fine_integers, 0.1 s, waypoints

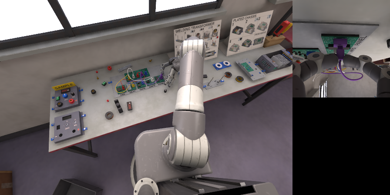R 648 -70 48, -22 71 -67, -97 -24 5, 7, tips 0 -17 158, 30 96 176, 0 13 161, -30 95 176. Base. Camera 6 148 852, 49 -7 -87, -13 -99 0
64764,-7031,4760,-19607,15652,9266,717,0,-1730,15841,3034,9569,17590,0,1316,16061,-3034,9495,17635,0,0,0

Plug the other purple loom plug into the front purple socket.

64807,-6947,4359,-19580,15653,9180,0,0,-230,14941,3034,9528,17609,0,-982,14558,-3034,9543,17634,6,0,6
